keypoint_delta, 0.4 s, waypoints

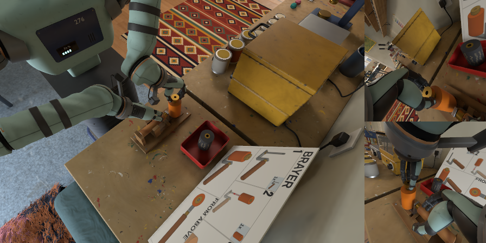R -84 544 337, 14 84 52, 92 9 -39, 39, tips 13 13 105, 18 65 105, 4 66 105. L -4 522 382, 0 100 1, -88 0 -47, 21, tips 13 -22 105, 18 -56 105, 3 -55 105. Base. Camera 644, 3 88 48, 100 -4 0

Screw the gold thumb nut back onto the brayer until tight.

R500500500503500498495499502t500500500i500500500m500500500 L500504500511500510487500489t501489497i500505499m500505498 B500500500
